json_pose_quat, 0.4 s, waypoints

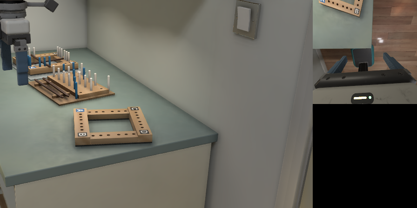R 423 -75 1029, 0 0 -100, 0 -100 0, 110. Base. Camera 195 -962 1303, 53 77 -36, 83 -55 5
{"arm": {"position": [0.423, -0.075, 1.029], "rotation": [0.000, 1.000, 0.000, 0.000], "gripper": 0.110}, "base": [0.000, 0.000, 0.000]}

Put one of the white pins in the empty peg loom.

{"arm": {"position": [0.423, -0.075, 0.956]}}
